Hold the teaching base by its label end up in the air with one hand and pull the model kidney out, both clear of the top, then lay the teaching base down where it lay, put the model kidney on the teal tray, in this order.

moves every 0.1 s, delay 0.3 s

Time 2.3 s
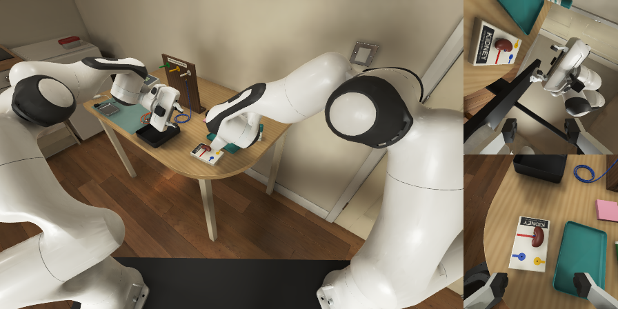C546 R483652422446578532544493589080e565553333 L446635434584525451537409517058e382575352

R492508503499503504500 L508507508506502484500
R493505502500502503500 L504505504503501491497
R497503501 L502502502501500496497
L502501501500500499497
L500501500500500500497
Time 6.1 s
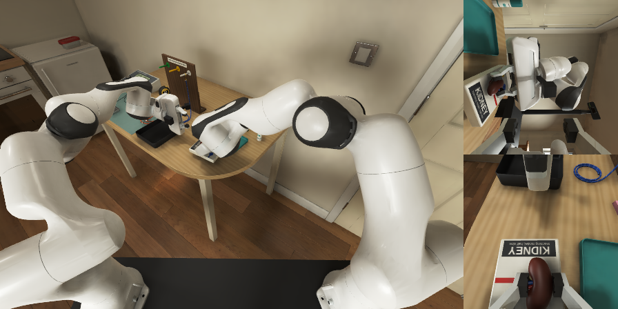C546 R469663429441573536552500585027e557569343 L451640439585500448500400500055e382596360

R501461500e495479475
R500465500e497483479
R500473499e500488485
R501480500
R500489501
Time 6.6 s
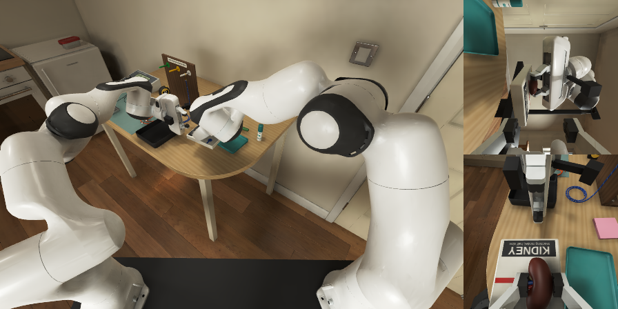C546 R469643429441573536552500585027e555558332 L451640439585500448500400500055e382596360

hold
hold
hold
L508501496499500500491
L516501491
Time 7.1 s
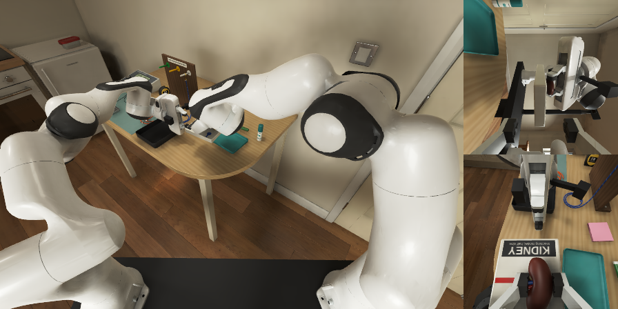C546 R469636429442573536552500585027e555554328 L451640439585500448500400500055e382596360

L522501488
L522501488
L519501489
L513500492
L506499496
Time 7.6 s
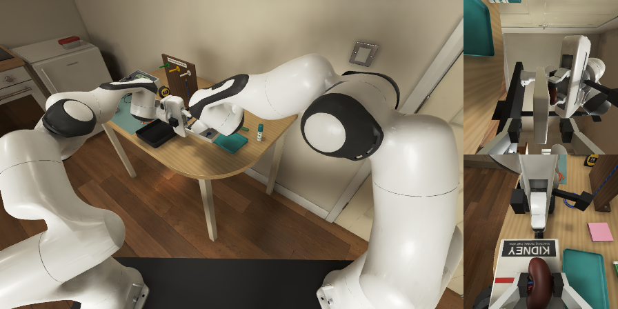C546 R469636429442573536552500585027e555554328 L459641435585500448500400501046e383592359

hold
hold
L499500500500499500460
L500500500500499500460
L500500500500500500460
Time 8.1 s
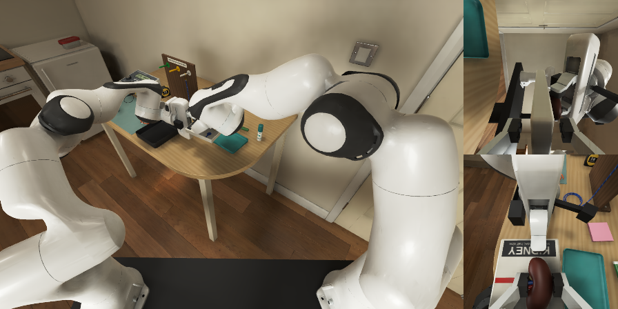C546 R469636429442573536552500585027e555554328 L463641432585500448500400501046e383589359

hold
L500500500500500500464
hold
L500500500
hold
